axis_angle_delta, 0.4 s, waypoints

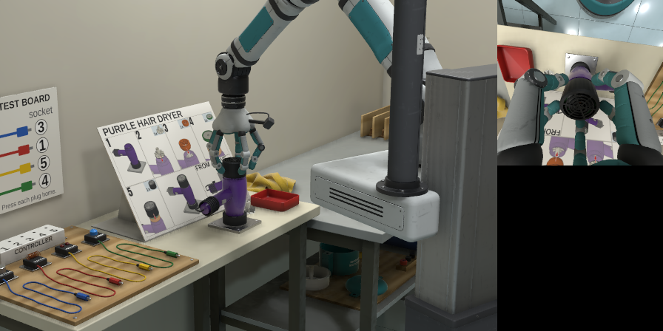R 631 85 160, 0 0 -100, 44 90 0, 69, tips 0 -43 146, 40 -13 146, 25 34 146, -25 34 146, -40 -13 146. Camera -1032 1162 706, 80 -54 -27, -56 -83 0

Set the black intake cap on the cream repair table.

position: -0.1 0.0 0.0; rotation: 0.01 0.00 -1.00 48.2; gripper: 6.9; thumb: 0.0 -0.1 0.0; index: 0.1 0.0 0.0; middle: 0.0 0.0 0.0; ring: 0.0 0.0 0.0; little: 0.1 0.0 0.0
